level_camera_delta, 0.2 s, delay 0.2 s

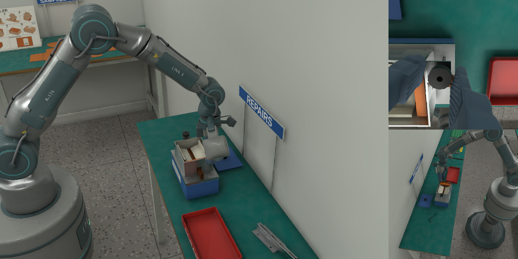R 29 741 997, 0 100 0, 1 0 -100, 33. Base. Camera 898, -2 53 85, 100 3 0

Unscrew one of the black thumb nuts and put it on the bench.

R488499505500598500498 B500500500
